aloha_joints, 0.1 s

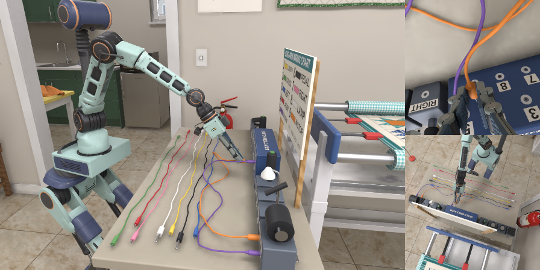R joints 22 30 35 102 -34 20 19, 671 88 105, 57 14 -81, -25 97 0, 15. Torso joints 234. Base. Camera 918 -838 548, -37 86 -35, 92 39 0
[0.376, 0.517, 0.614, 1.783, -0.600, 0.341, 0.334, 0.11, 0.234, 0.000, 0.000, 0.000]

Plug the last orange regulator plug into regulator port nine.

[0.299, 0.550, 0.514, 1.811, -0.650, 0.255, 0.394, 0.00, 0.234, 0.000, 0.000, 0.000]
